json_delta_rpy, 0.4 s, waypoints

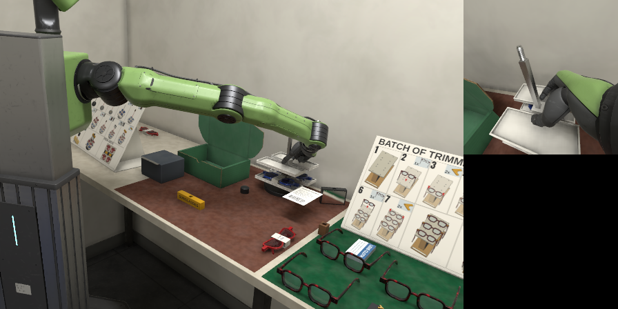R 339 -693 119, 31 58 -75, 86 -51 -4, 24, tips 15 20 124, 15 74 125, 6 44 74, -10 40 66. Base. Camera -943 -676 578, 93 14 -34, 17 -98 7

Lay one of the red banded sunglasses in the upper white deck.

{"arm": {"position": {"x": 0.0, "y": 0.0, "z": 12.0}, "rotation": {"roll": -0.1, "pitch": -0.1, "yaw": 0.0}, "grip": 0.27, "thumb": {"thumb_x": 0.0, "thumb_y": -0.7, "thumb_z": 0.0}, "index": {"index_x": 0.0, "index_y": 0.6, "index_z": -0.1}, "middle": {"middle_x": 0.0, "middle_y": 0.2, "middle_z": -0.2}, "ring": {"ring_x": 0.0, "ring_y": 0.4, "ring_z": -0.2}}}
